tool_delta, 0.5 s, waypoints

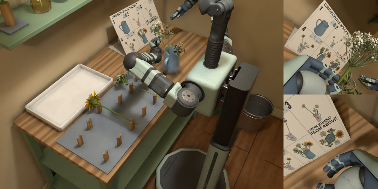R 209 959 1685, -70 41 -58, -15 71 68, 20, tips 12 23 105, 20 56 105, 5 55 106, -9 34 56. L 111 948 1417, 62 -10 78, 70 -39 -60, 2, tips 13 -31 105, 20 -47 106, 6 -45 106, -8 -34 53. Base. Camera 1184, 0 71 70, 100 0 0

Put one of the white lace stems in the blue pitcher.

R500500500500500500501t500500500i500500500m500500500r500500499 L459500497500505500498t500497499i500501500m500502499r500500501 B500500500
